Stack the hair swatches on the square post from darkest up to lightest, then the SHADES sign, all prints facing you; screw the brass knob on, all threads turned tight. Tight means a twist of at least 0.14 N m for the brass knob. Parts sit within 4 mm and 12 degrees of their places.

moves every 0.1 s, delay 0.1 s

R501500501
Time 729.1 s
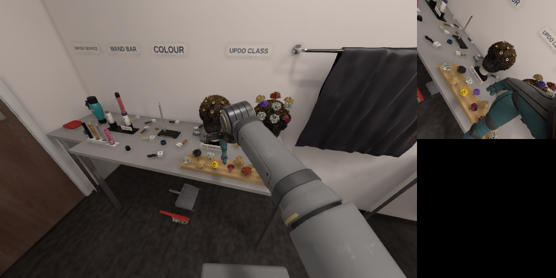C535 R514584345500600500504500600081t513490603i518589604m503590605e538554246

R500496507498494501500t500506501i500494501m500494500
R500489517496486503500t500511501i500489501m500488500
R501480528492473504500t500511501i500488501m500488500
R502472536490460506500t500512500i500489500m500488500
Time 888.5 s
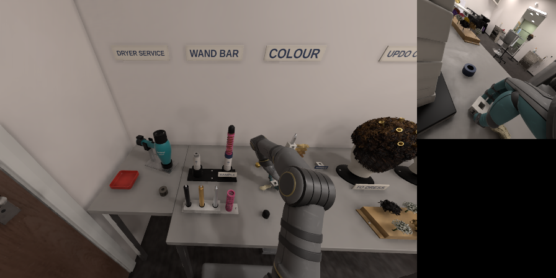C535 R579639358519598509541500409027t512519605i518559606m503558606e556569302

Rt501508498i499495498m500496498
Rt501514496i499492497m501495497
Rt501515496m501496498
Rt501515496i500491498m501495498
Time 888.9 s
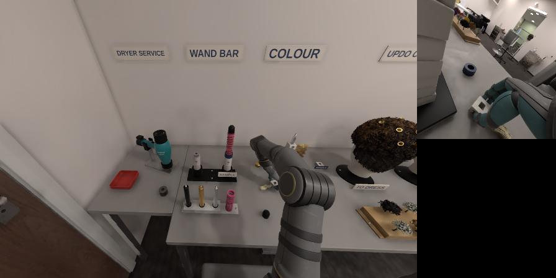C535 R579639358519598509541500409026t513519605i518558605m503557605e556569302

hold
R501498500
R501486500
R500471500500499500500
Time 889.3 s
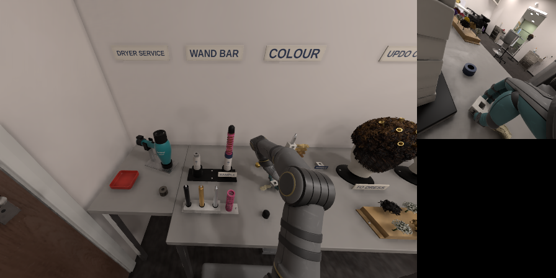C535 R579639358519598509541500409025t513520604i518558605m504557605e556569302

R495450501500492502500
R488435502499483503500
R478424504497468506500
R469421505495456507500
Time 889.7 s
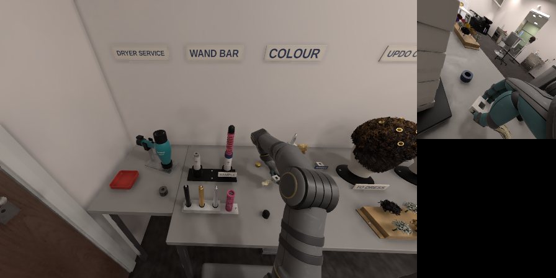C535 R578627358517598510547501411025t513520604i518558605m504557605e554566299

R462420507493446508500
R458422508492441508500
R457426509491440507500e488486477
R459432510491442505500
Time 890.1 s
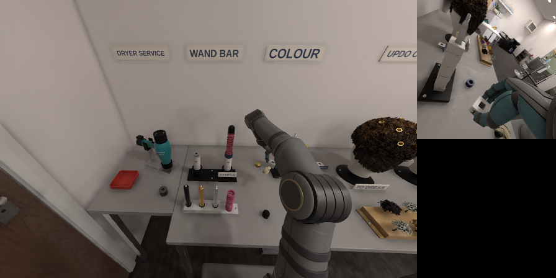C535 R568604360504599509583502444025t513520604i518558605m504557605e548559290

R466444510493450503500
R474458510495460501500
R484474507497474501500
R492486505498486500500
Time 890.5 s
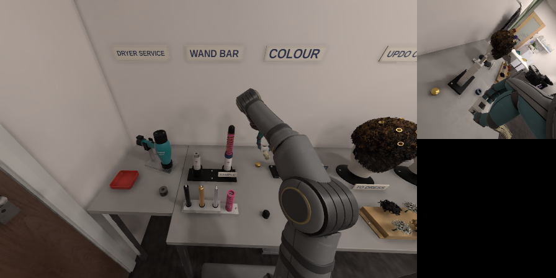C535 R556586363496600501600504495025t513520604i518558605m504557605e546557286

hold
hold
hold
hold
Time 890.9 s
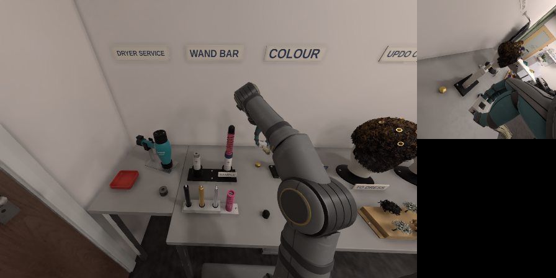C535 R554582364496600499600504508025t513520604i518558605m504557605e545557286

B500499500
B500493500
B500481500
B500467501
B500455501
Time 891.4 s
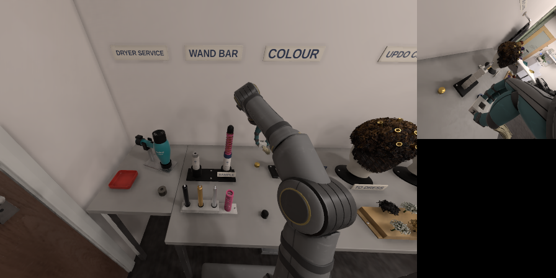C535 R556582364497600499600503507025t513520604i518558605m504557605e547557286

B500445501
B500438501
B500433501
B500433501
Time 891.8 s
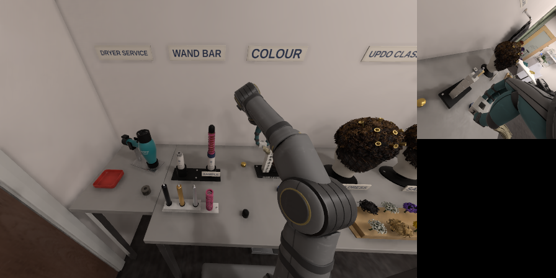C535 R559581360496600499600504509025t513520604i518558605m504557605e551555282

B500436501
R500500500 B500442501
B499451501
B499462500
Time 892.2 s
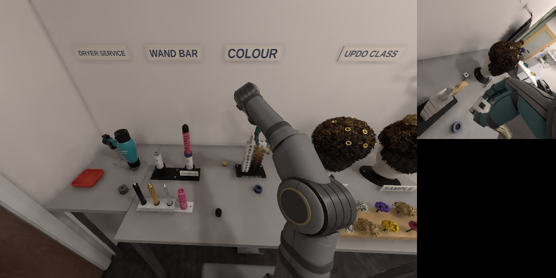C535 R558584362496600499600504508025t513520604i518558605m504557605e549558284

B500476500
B500489500
hold
hold
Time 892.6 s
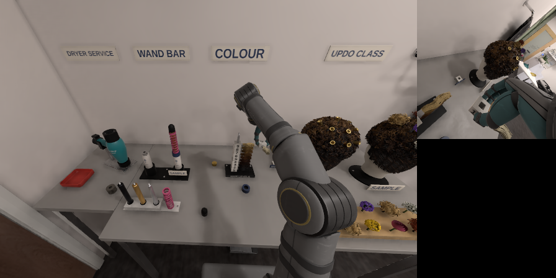C535 R555582362496600499600504508025t513520604i518558605m504557605e545556284

hold
hold
R496491507500489500500
R490483514500476501500m499495499
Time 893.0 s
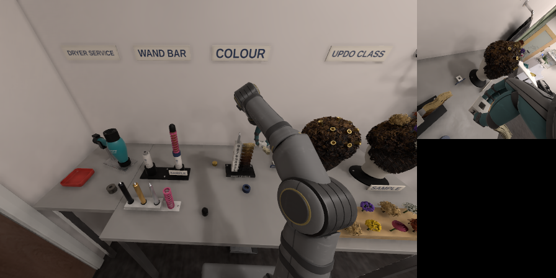C535 R552582361496600499600504506025t513520604i518558605m504557605e542556283

R483473523501460501500
R478468530503448502500
R475467533505439503500
R475469532507435504500
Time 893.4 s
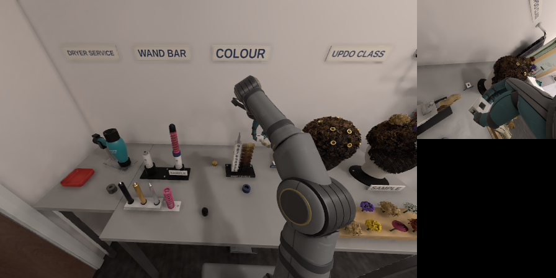C535 R548576366495600498593505537025t513520604i518558605m503557606e542556283

R475475528508433506500
R475481523509433508500
R476491516509435510500e525503499
R478501511508441511500e529506501
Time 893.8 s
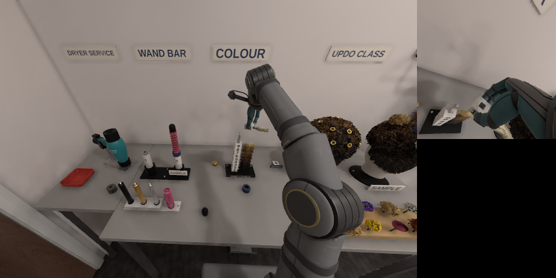C535 R540568375490600499548505587025t513520604i518558605m503557606e545556282

R484513506506455510500e526504497
R490520503504471507500e519501493
R495520501e511499492
R497514500501493502500
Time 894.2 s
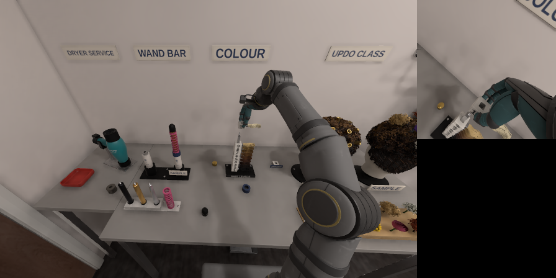C535 R534570378481598499497501600025t512520604i518558605m503557606e552557282

R499508500
R500503500500499501500
hold
hold
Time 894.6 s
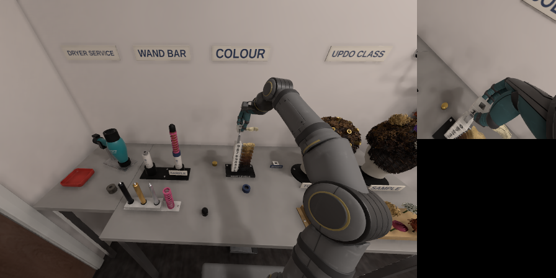C535 R533574378480598498491500600025t512520604i518558605m503557606e553557280

hold
R500502500
R500504500
R500507500
R500509500
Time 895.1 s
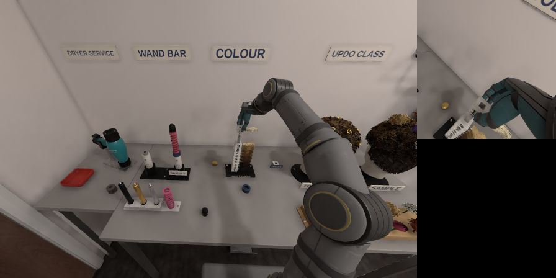C535 R533575378479598498491500600025t512520604i518558605m503557606e553557280

R500511500
R500512500
R500513500t500514497
R501515500
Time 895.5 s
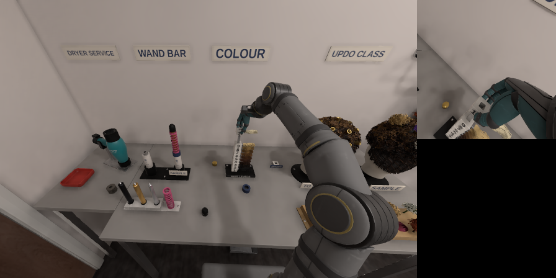C535 R533578378479598498491500600025t512520604i518558605m503557606e553556279

R501521500
R501527501
R501528501
R500525500t501510498i500493499m500496499
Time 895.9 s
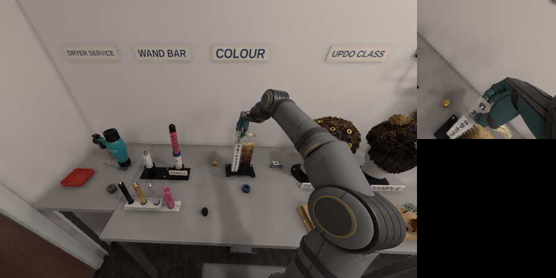C535 R533583378479598498491500600025t511520604i518558605m503557606e553556277

R500517500t500504500i500498500m500499500
R500510500t500499500i500501500m500501500
R500505500t500499500i500501500m500501500
Rt500498500i500502500m500502500
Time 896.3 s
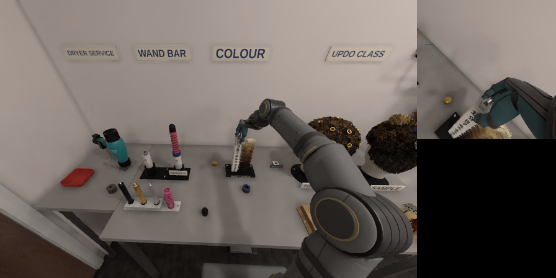C535 R533590378479598498491500600027t511519605i518559606m503558606e553555276

Rt500498500i500502500m500502500
Rt501495500i500506500m500507500
Rt501495500i500506500m500507500
hold
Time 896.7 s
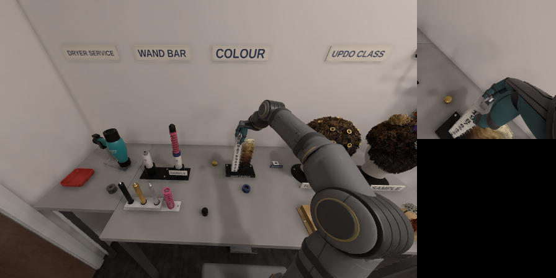C535 R533590378479598498491500600033t511516605i518562606m503561606e553555276

Rm501502500
Rt501499500m501501499
R501496500t501498500i500502500m501502499
R503487500t501497500i500503500
R507475501500500499500t500497500m500502500
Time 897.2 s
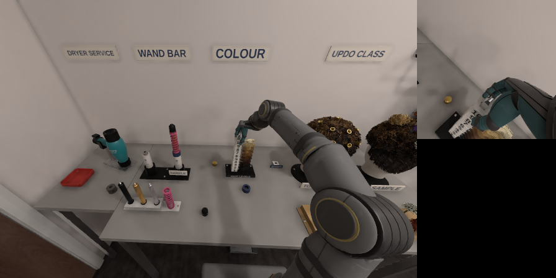C535 R533590378479598498491500600042t512512605i518567606m503567605e553555276

R514464502500500498500
R525462505500500496500m500501500
R543475507501501490500
R558495509501502485500
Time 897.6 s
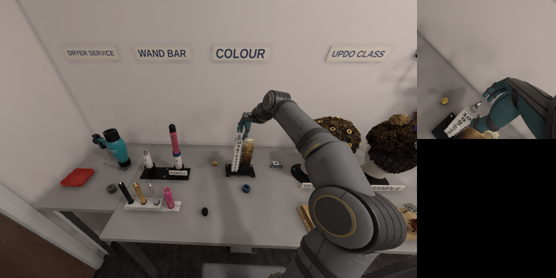C535 R536581379481598498491500600047t513510605i518569606m504569605e554556278

R565517510501503481500
R565534510501503480500
R560547510502504478500
R556557510502505478500
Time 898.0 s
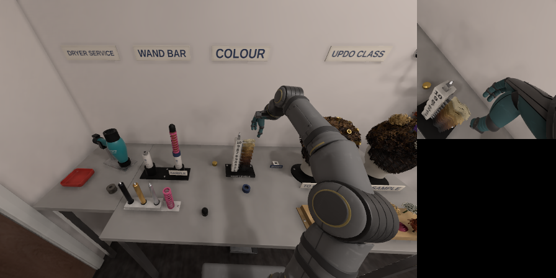C535 R554583381497600499494500600047t513510605i518569606m504569605e556558281

R552564510502505477500e505501498
R549569510501506478500
R546572511501506479500
R542572512500506480500
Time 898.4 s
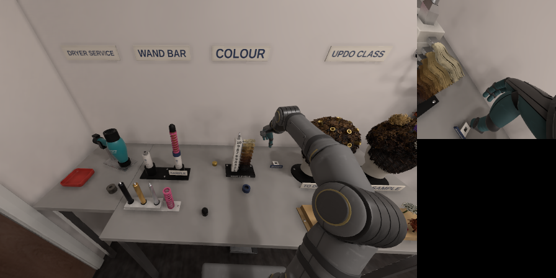C535 R572601384520598500499500600047t513510605i518569606m504569605e558558280

R537570512500505484500
R531565510500504487500
R524554507500503492500
R517541503
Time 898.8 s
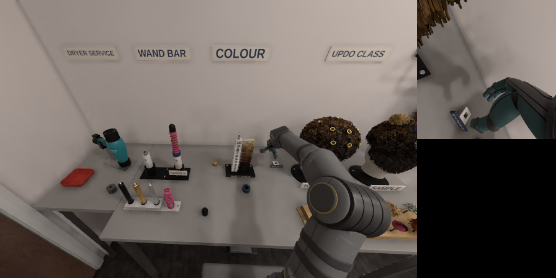C535 R584622387537593498505500600047t513510605i518569606m504569605e559562285

R511525501
R506514500
hold
hold
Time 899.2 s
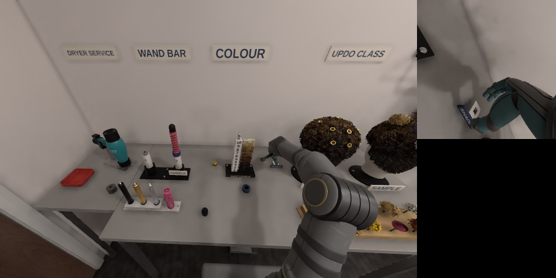C535 R589632388541591497507500600047t513510605i518569606m504569605e560564289

hold
R501500500
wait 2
R503505500
R506511499
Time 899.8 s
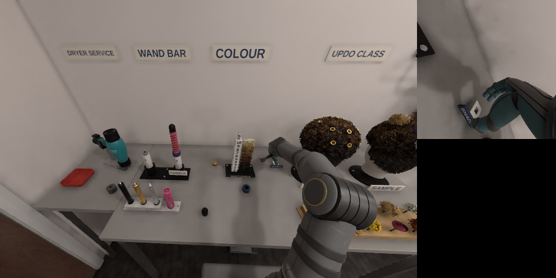C535 R589633388541591497507500600047t513510605i518569606m504569605e560564289

R508516499
R508518499t500503500i499497500m500497500
R506515500t500508500i499492500m500492500
R505511500t500512500i500488500m500488500
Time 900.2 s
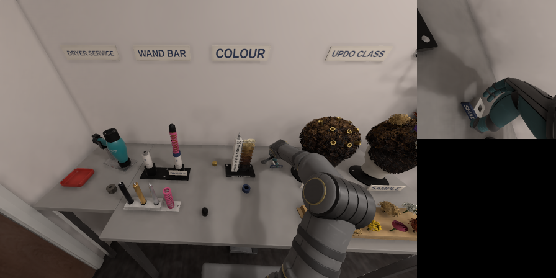C535 R591636387541591497507500600046t513510605i518569606m504569605e561565290

R503506500t500512500i500487500m500488500
Rt500509500i500493500m500495500
Rt501503499i500497499m500500499
Rt501509498i500494498m500499499
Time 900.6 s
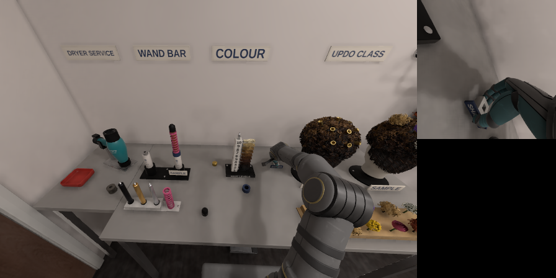C535 R592639387541591497507500600031t512517605i518560606m503560605e561566291

Rt502514496i500491497m500497498
Rt502515496
Rt502515496i499489497m500494498
hold
R500498500m500495499
R500487500t502515497
R499471500e503495491
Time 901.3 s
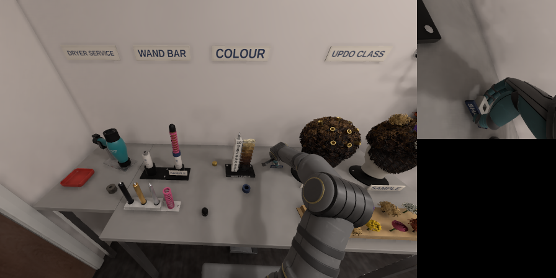C535 R592639387541591497507500600029t513518604i517559605m503560605e562566291

R494450498
R487433496500499501500
R476423493500498501500
R467420491
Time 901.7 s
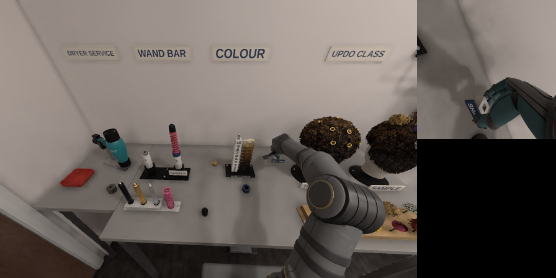C535 R590625387540591498507500600029t513517604i517559605m503559605e561563287

R459420491
R453421492499499501500
R448424493
R445427493
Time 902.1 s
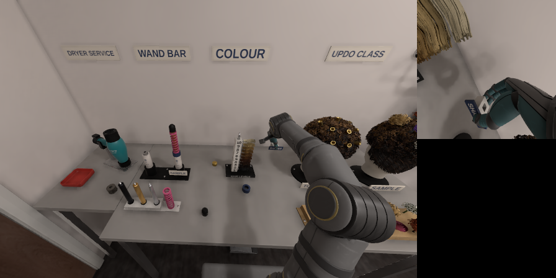C535 R578601385540592498505500600029t513517604i517559605m503559605e555558282

R442432492
R439439490
R434446488500501500500
R428453487t500515497
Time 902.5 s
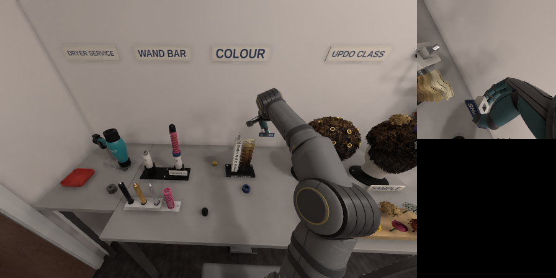C535 R561581383539592498505501600029t513518604i517559605m503559605e549557282

R425466486500501499500
R428480486e480502508
R445498488500500499500e487500501
R465511492
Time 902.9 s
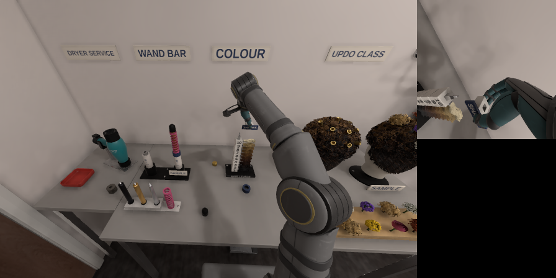C535 R539571379540592497505500600029t512517604i517559605m503560605e542557284

R483515496
R493512499
R497506500
hold
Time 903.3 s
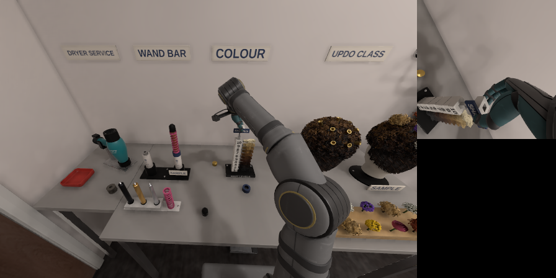C535 R532574378541591498505500600029t512517604i517559605m503560605e541556283

hold
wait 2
R501502501
R501504501
R501507501
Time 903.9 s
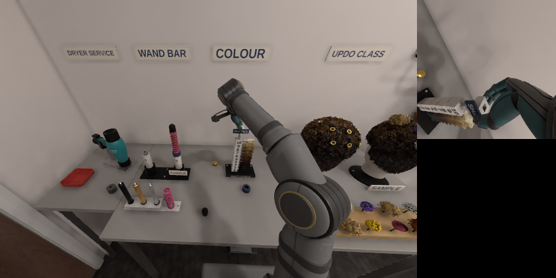C535 R532575378541591498505500600029t512517604i517559605m503560605e541556283

R501509501
R501511501
R500512500
R500514500
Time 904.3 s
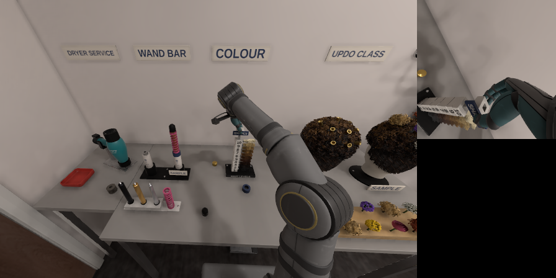C535 R532578378541591497505500600029t512517604i517559605m503560605e541556283

R500516500
R501518500
R501518500t501511498i500492498m500496499
R501514500t500504500i500497500m500499500
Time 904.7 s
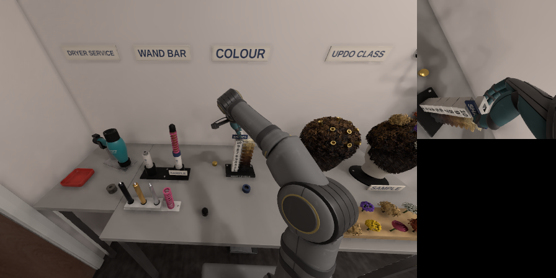C535 R532582378541591498505500600029t512517604i517559605m503560605e541555281

R501509500t500499500i500501500m500501500
Rt500499500i500502500m500502500
Rt500498500i500502500m500502500
Rt500498500i500502500m500503500
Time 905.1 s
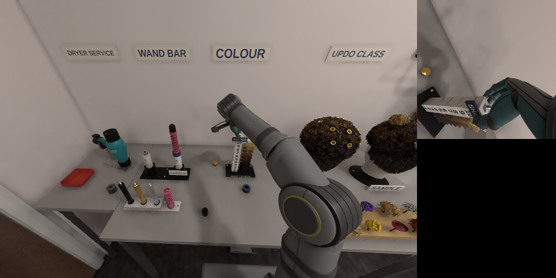C535 R532585378541591497505500600033t512515605i517561606m503561605e541555280

Rt500495500i500506500m500505500
Rt501495500i500507500m500506500
hold
hold
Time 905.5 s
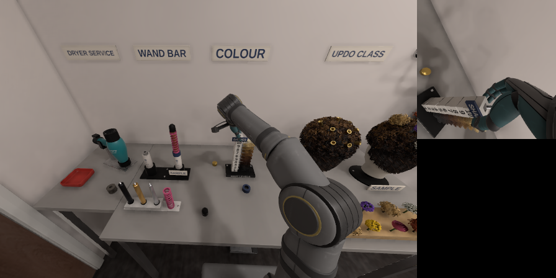C535 R532585378541591497505500600043t512511605i517567606m503566605e541555280

R496491501t500502500i500499500m500499500
R492482501
R485471502500501501500
R480468504500504502500
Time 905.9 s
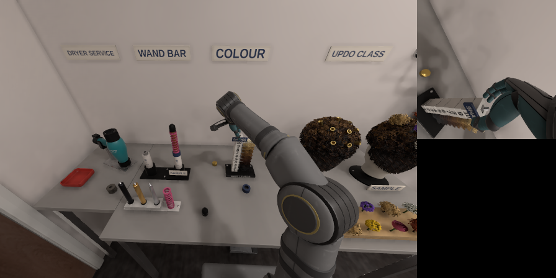C535 R531583378541591498505500600042t513512605i517567606m503567605e541555281

R470483511501516507500
R462506518502529512500
R461535522504539515500
R464557523506544517500
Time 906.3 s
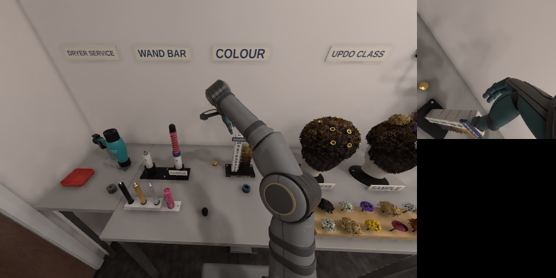C535 R522578381532594493522500598041t512513605i517567606m503566605e537560291

R472571520508545516500
R477577517510544515500
R482580514511542513500e491523521
R485581512511538512500
